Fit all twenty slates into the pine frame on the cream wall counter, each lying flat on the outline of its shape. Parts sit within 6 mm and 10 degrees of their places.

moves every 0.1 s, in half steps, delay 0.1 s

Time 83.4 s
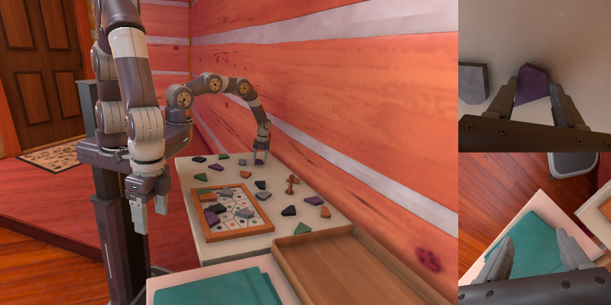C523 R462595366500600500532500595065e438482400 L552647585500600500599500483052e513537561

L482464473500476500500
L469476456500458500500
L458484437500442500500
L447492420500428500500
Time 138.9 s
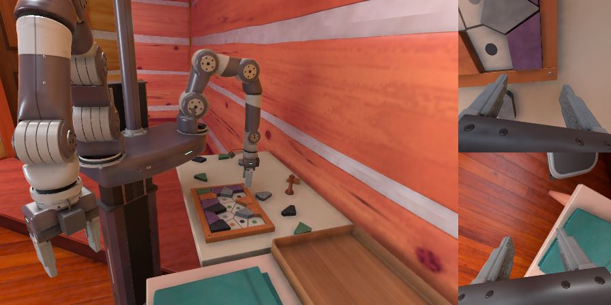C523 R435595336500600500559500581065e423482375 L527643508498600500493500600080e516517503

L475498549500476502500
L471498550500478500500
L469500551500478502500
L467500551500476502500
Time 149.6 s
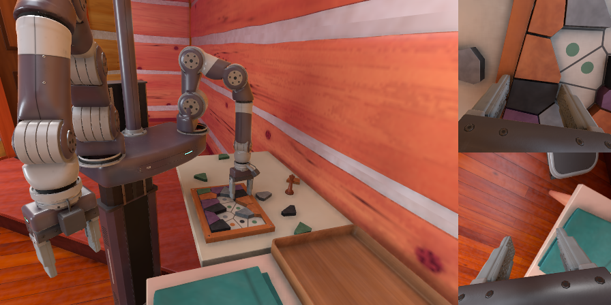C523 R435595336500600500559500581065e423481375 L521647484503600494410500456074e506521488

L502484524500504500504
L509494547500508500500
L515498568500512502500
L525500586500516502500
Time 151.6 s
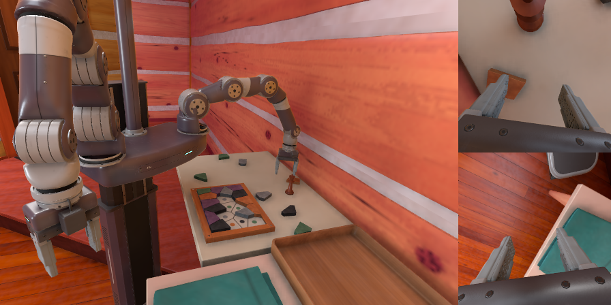C523 R435595336500600500559500581065e423481375 L583644531498600493402499518078e541538517

L534514489500506498500
L515506494
L503500497
hold
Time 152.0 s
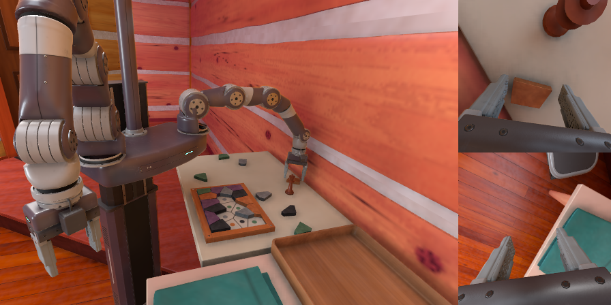C523 R435595336500600500559500581065e423481375 L590646530498600493402500522078e542544516

hold
hold
hold
hold
L498496499
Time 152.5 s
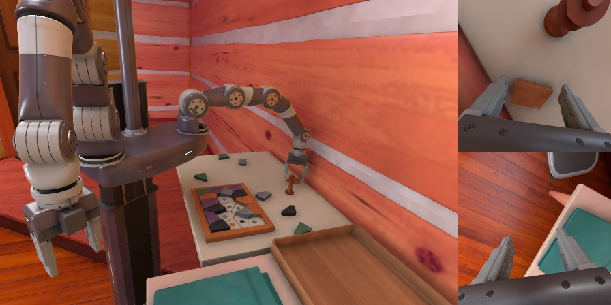C523 R435595336500600500559500581065e423481375 L590647530499600493402500522078e542544516

hold
hold
hold
L498508500
L497518503
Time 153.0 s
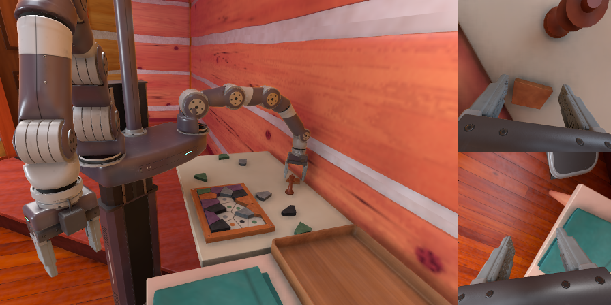C523 R435595336500600500559500581065e423481375 L590646529499600493402500522078e542544516

L496522501
L498520500
L498512500
L498502500500500500481
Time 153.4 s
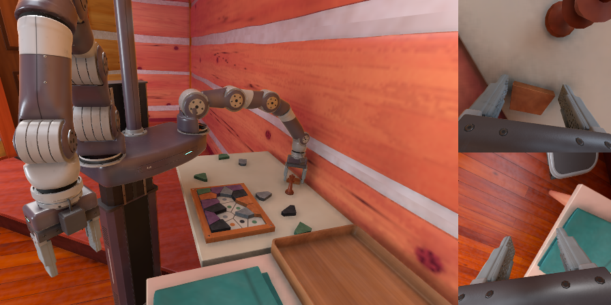C523 R435595336500600500559500581065e423481375 L590652530498600493402500522078e542549516

hold
hold
hold
L496494499
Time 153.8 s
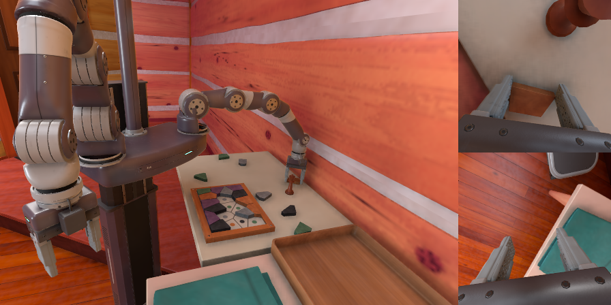C523 R435595336500600500559500581065e423481375 L590652530498600493402500522067e542549516

L496476499500500500492
L498458500
L498458500
L498460500
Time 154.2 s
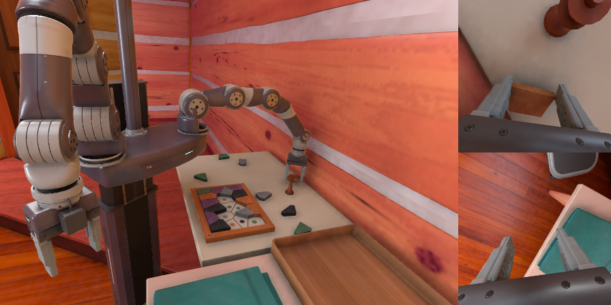C523 R435595336500600500559500581065e423481375 L590646530499600493402500522067e542545516

L498442500
L498420499
L498408499
L497408497500502500500
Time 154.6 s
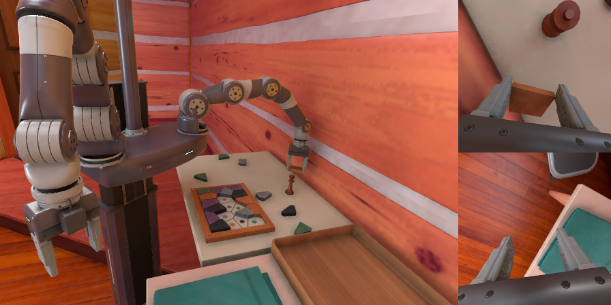C523 R435595336500600500559500581065e423481375 L590633530499600493402500522067e541534515

L489428490500512500500
L481454480500526500500
L469478464500544500500
L457492451500560502500
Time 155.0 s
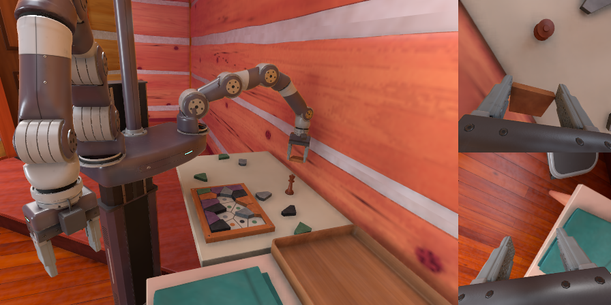C523 R435595336500600500559500581065e423481375 L588620526498600494407501536067e537521513

L448496441500570502500
L443496436500578502500
L441496434498582500500
L443496434498580500500
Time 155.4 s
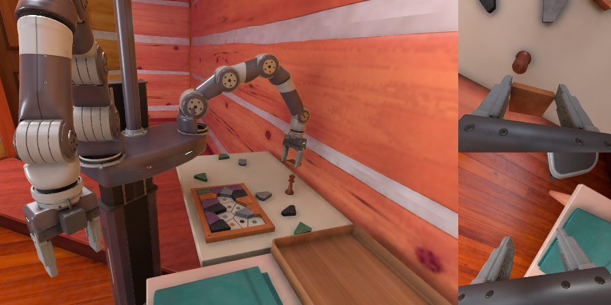C523 R435595336500600500559500581065e423481375 L577619513495600497440500580067e535512506

L443496436500580502500
L443498436500582502500
L445498433498582500500
L445498433498580500500
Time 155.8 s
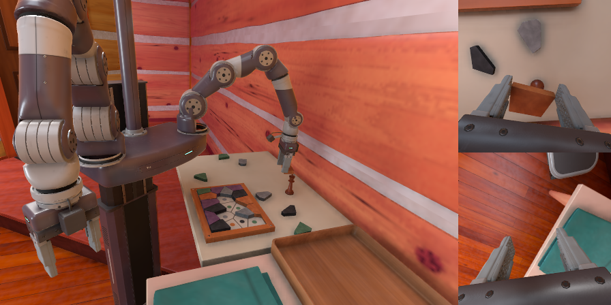C523 R435595336500600500559500581065e423481375 L564619499494600501499499600067e531505496

L445498435500580500500
L445498435500582502500
L445498435499582502500
L445498435498580500500
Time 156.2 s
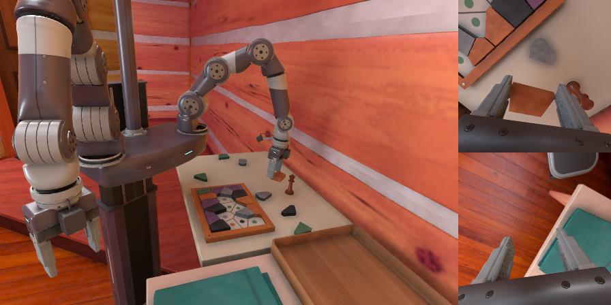C523 R435595336500600500559500581065e423481375 L551619482495600505565500576067e525499482

L445498435498580500500
L446498433500580500500
L446498433500580500500
L445498433498582500500
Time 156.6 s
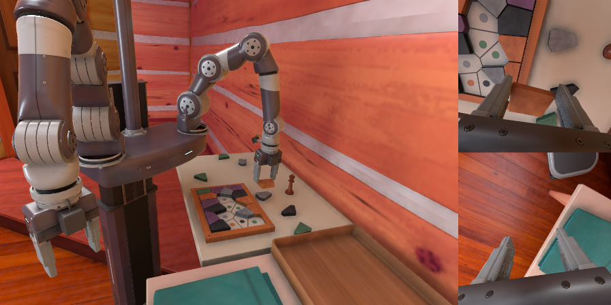C523 R435595336500600500559500581065e423481375 L540619469499600508595499531067e521497473

L447498435498582500500
L445500435499580502500
L445500433499580502500
L447500435498580500500
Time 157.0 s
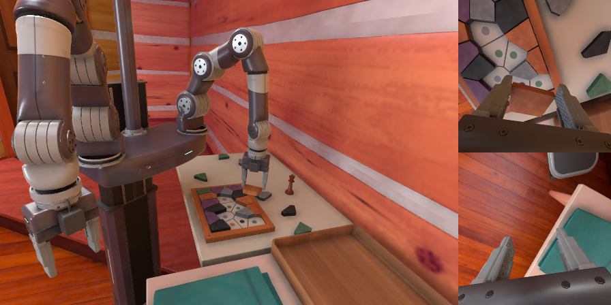C523 R435595336500600500559500581065e423481375 L528619454502600508595500469067e513495461

L453502442498570500500
L459504452498558500500
L472520468499540502500
L483540481499524502500
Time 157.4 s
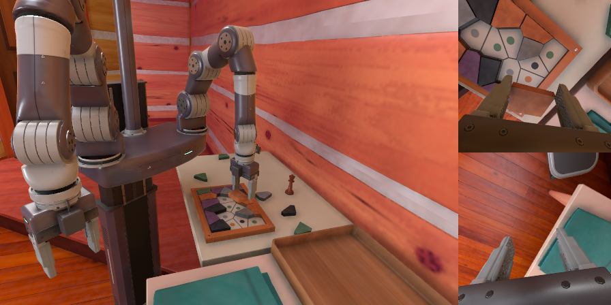C523 R434595336500600500559500581065e423481375 L518621441505600505566500425067e504497450

L494566491498512500500
L498582499
L499576504
L499556504
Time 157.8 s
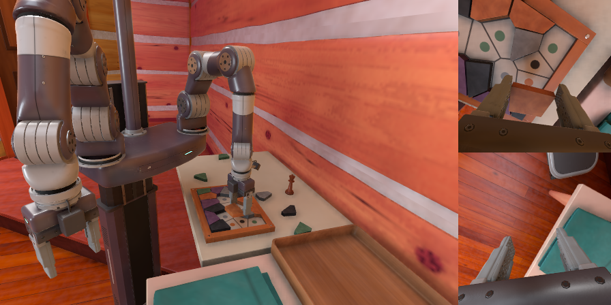C523 R435595336500600500559500581065e423481375 L517636440505600505562501421067e505508447

L499534502
L500518502
L500506502
hold
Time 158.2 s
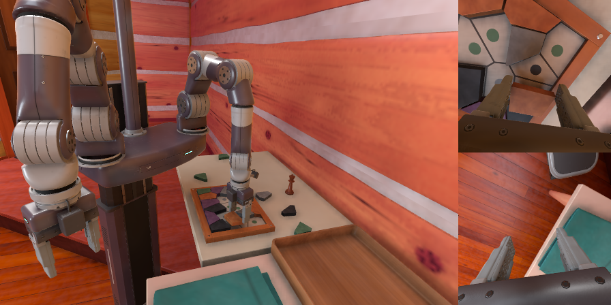C523 R434595336500600500559500581065e423481375 L517643440505600504562500422067e505518447

hold
hold
hold
L501500504
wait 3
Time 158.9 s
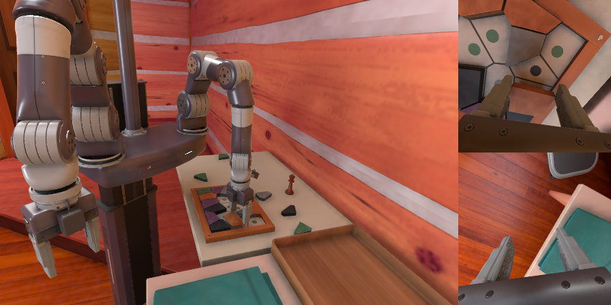C523 R435595336500600500559500581065e423481375 L518643440505600504562500422067e505518448

L497500503500502500500
L496504501
L498514500
L499522502
L499520502
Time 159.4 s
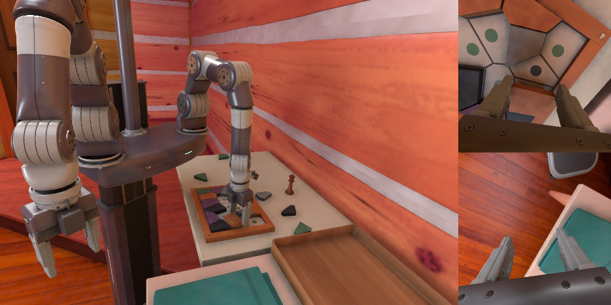C523 R434595336500600500559500581065e423481375 L517646440505600505561500421067e505521447

L499514502
L499506502
hold
hold
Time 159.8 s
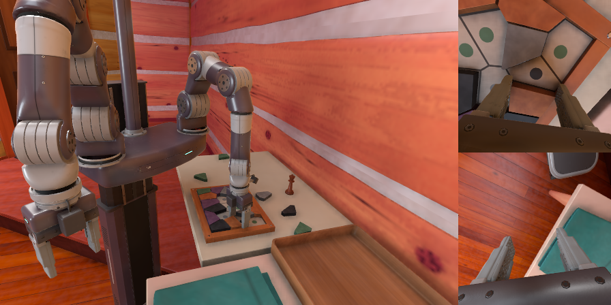C523 R434595336500600500559500581065e423481375 L517648440506600504562500421067e505523447

hold
L499502502500500500510
L499502502500500500505
hold
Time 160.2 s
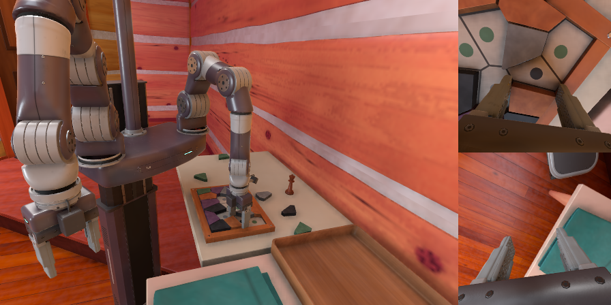C523 R434595336500600500559500581065e423481375 L517648440506600504562500421077e505523448

hold
L499488502
L499470502
L502466508
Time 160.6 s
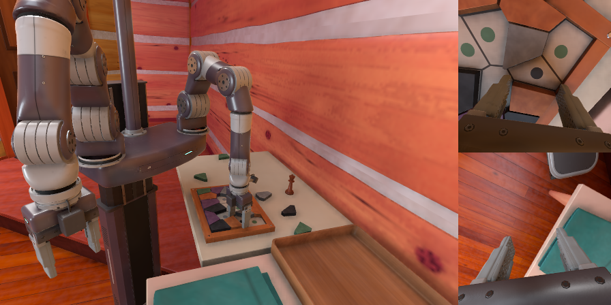C523 R435595336500600500559500581065e423481375 L517647440506600504562500421072e505523448

L502478518500498500500
L505490536500492500503
L508496560500488502500
L512498582500484502500
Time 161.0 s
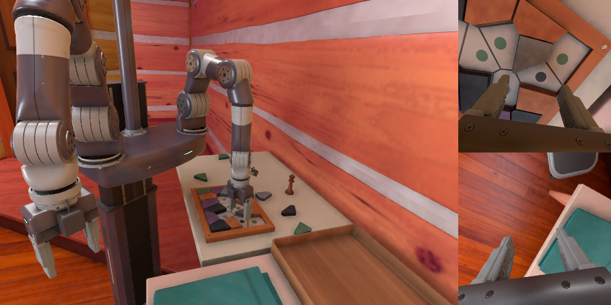C523 R434595336500600500559500581065e423481375 L518643448505600504566500424075e506517454

L510500599500480500500
L508498607500478500500
L503498606500476500500
L500500601500476500500
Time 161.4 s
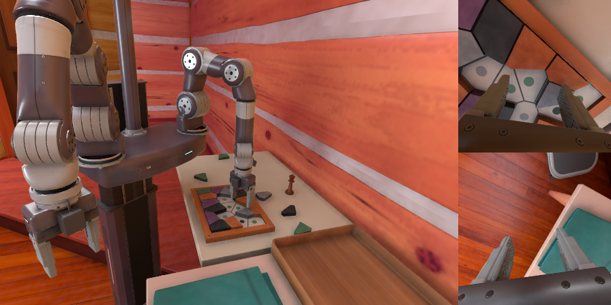C523 R434595336500600500559500581065e423481375 L520643470504600504577500436075e507517472

L497500596500476500500
L491498591500476500500
L486498588502478500500
L482498585502478501500
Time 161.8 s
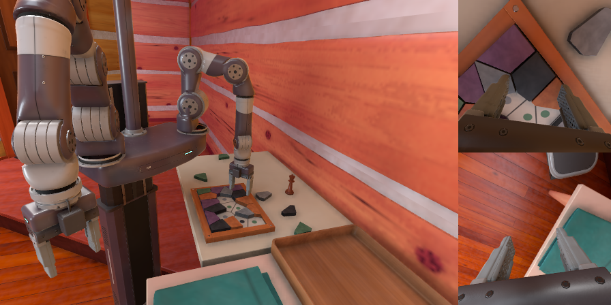C523 R435595336500600500559500581065e423481375 L519643488503600503586499449075e507517485

L478498579500476502500
L473500575500476500500
L470500571502476500500
L467498566502476501500
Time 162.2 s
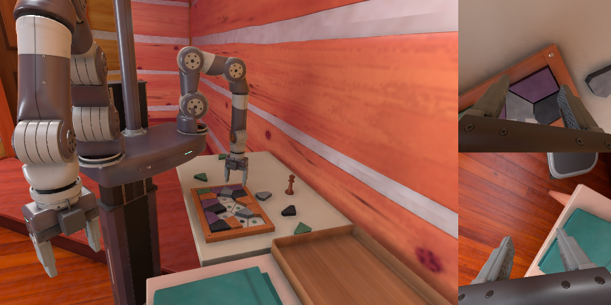C523 R435595336500600500559500581065e423481375 L514643505502600502594499466075e503517499

L459498561500476502500
L457500558500478500500
L451500553500478500500
L448498550500476502500
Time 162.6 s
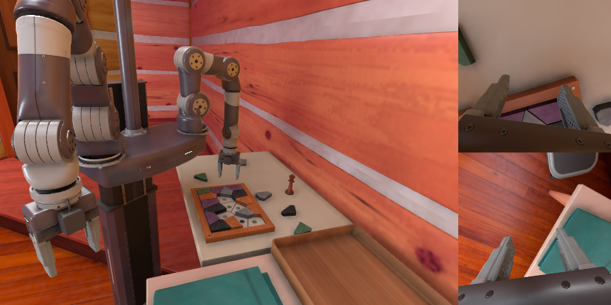C523 R435595336500600500559500581065e423481375 L504643519501600502599499485075e495517512

L443498545500476502500
L438500540500476502500
L435500537500476502500
L430498532500478500500
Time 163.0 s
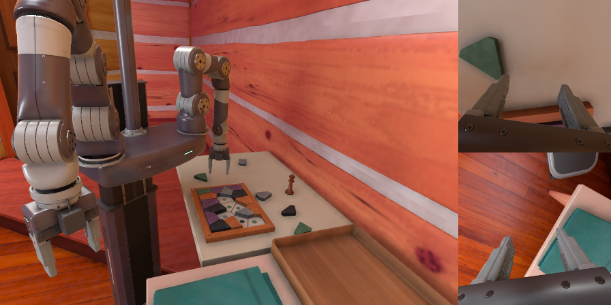C523 R434595336500600500559500581065e423481375 L490643528501600501600499503075e485517519

L424498527500478500500
L427504522499478502500
L434512516499480502500
L448518513500486502500
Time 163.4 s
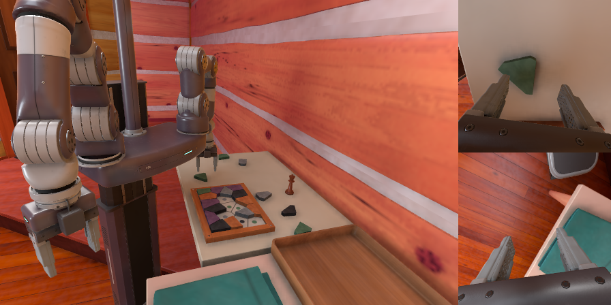C523 R434595336500600500559500581065e423481375 L475644533501600500598499520075e473518525

L465518507500490502500
L480512503
L492504502500498502500
hold
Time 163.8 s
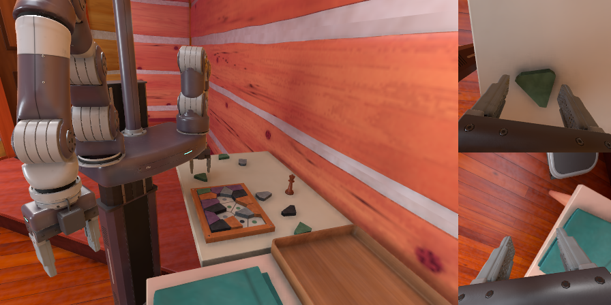C523 R434595336500600500559500581065e423481375 L469647534501600500597500524075e469521526

L500498502
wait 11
L500500500
hold
hold
hold
Le500498510
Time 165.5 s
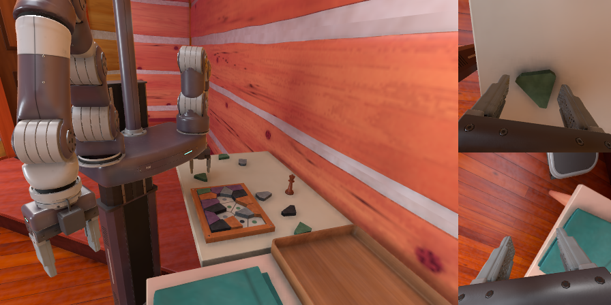C523 R434595336500600500559500581065e423481375 L469647534500600500597500524075e469521526

Le500498525
Le502496549
Le502496576
L500508500e503504588
L500518498e504516594
L500530498e503528598
Re500500502 L500540498e504538602
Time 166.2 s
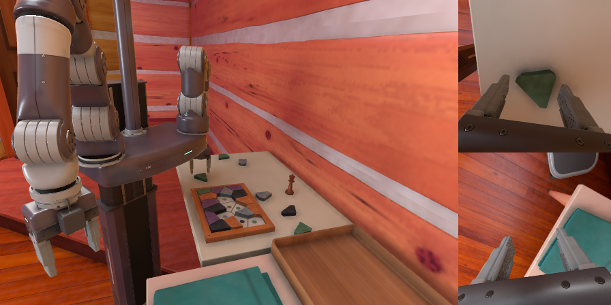C523 R434595336500600500559500581065e423481375 L469647534500600500597500524075e469521526

L500536498
L485528508508502508480
L477518506
hold
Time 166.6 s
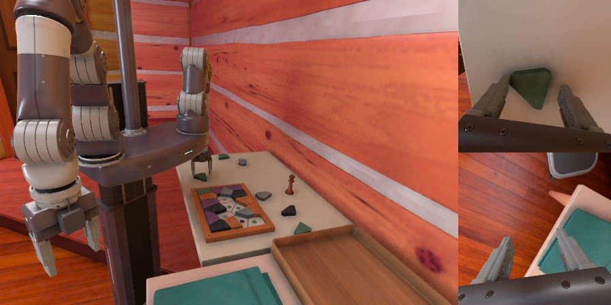C523 R434595336500600500559500581065e423481375 L471651534501600499597499524070e470524537

hold
hold
L500498498
L500478498
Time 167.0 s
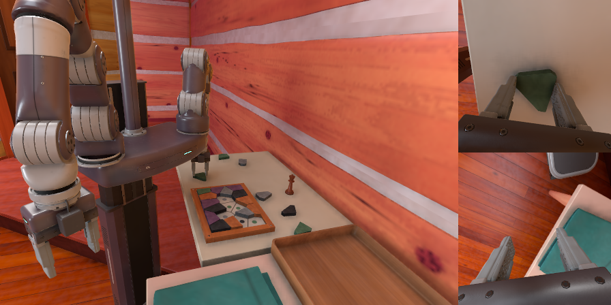C523 R434595336500600500559500581065e423482375 L469651534500600500597500524055e470524538

L508462498500496500500
L519460493500494500500
L537466485500488500500
L558476477500478500500
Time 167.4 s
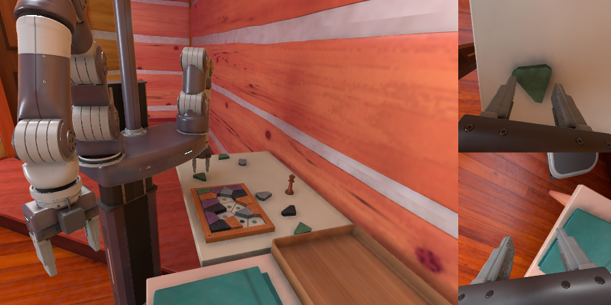C523 R434595336500600500559500581065e423482375 L472644533500600500596500527055e474516534

L579486468500470498500
L591494459500464498500
L592498455500462498500
L585500452498460499500
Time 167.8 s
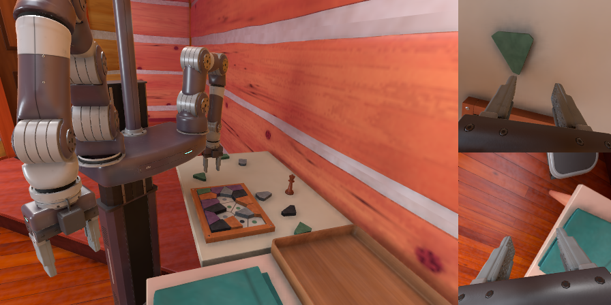C523 R434595336500600500559500581065e423482375 L490641525499600501587500549055e494514525

L577500452498460499500
L569500452500460498500
L560500450500460498500
L552500450500460498500
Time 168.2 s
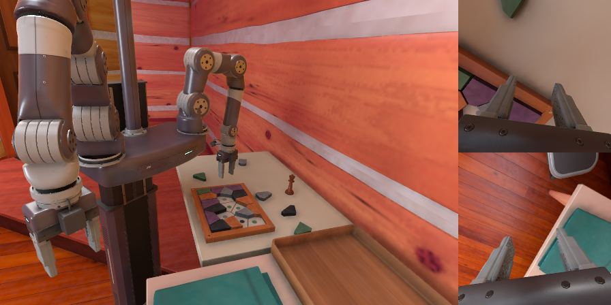C523 R435595336500600500559500581065e423482375 L505641516499600501571500571055e506514516

L545498450500460498500
L539498447497460497500
L528500446498460499500
L520498446500460498500
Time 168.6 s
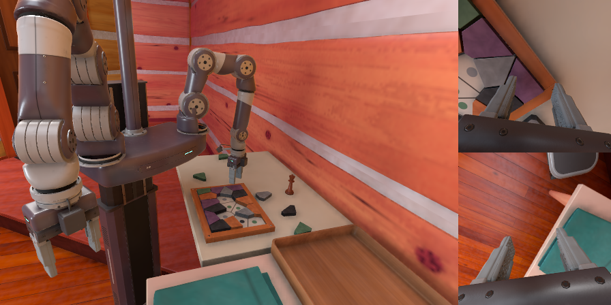C523 R435595336500600500559500581065e423482375 L516641503500600500543500591055e514515500

L511500446500460498500
L507500445498460499500
L498498441498460500500
L490498441500460500500
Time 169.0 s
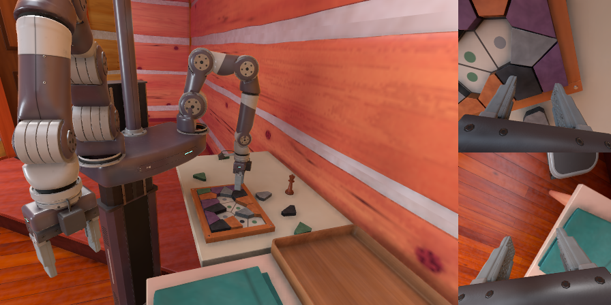C523 R435595336500600500559500581065e423482375 L518641490500600500513500599055e515514488

L481500441500460498500
L475500438498460499500e486500442
L467498440498462499500e482500443
L463498443498464500500e477500442
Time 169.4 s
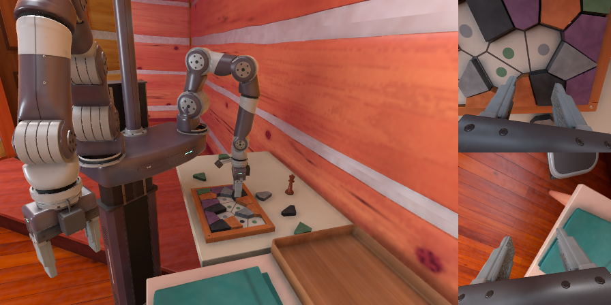C523 R435595336500600500559500581065e423481375 L514641476500600501482499598055e513514474

L466504453498470500500e478504452
L471510464498478500500e482510461
L478510477498486500500e491512473
L487508489498492500500
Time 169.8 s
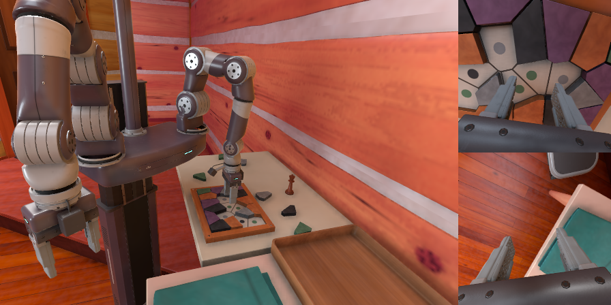C523 R434595336500600500559500581065e423481375 L508642467500600501464499593055e509516466

L495506495
hold
L499500502498500500500
hold
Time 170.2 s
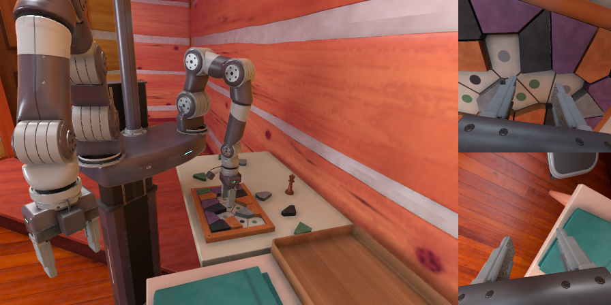C523 R435595336500600500559500581065e423481375 L506644465500600500461500592055e509517463

hold
L508496515500494500519
L517494529500488500500
L527496545500482500500
